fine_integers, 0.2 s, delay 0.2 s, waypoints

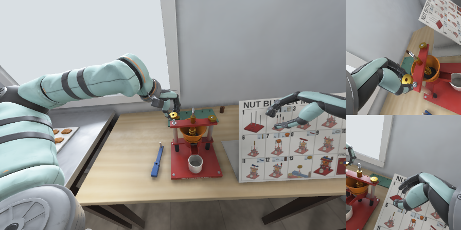R 484 -72 1109, -1 51 -86, 93 32 18, 26, tips 13 20 105, 20 59 105, 6 59 105. L 445 210 1071, 3 -7 -100, -98 20 -4, 20, tips 13 -21 105, 17 -56 106, 3 -53 105. Base. Head 28 29. Camera 172 43 1325, 66 41 -63, 46 -88 -9
48434,-7202,110872,-15569,-22878,-6189,2632,1299,1972,10456,2042,5867,10529,581,5863,10517,44455,21030,107079,19704,-24148,1160,2021,1293,-2125,10460,1729,-5551,10576,312,-5261,10466,0,0,0,4889,5113

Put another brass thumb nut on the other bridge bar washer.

48465,-7194,110862,-15491,-22923,-6164,2623,1297,1983,10456,2044,5863,10531,576,5805,10517,44393,21005,106785,19618,-24154,1133,649,1521,-4307,9768,1686,-3929,9999,323,-4819,10238,0,1,7,4724,5142
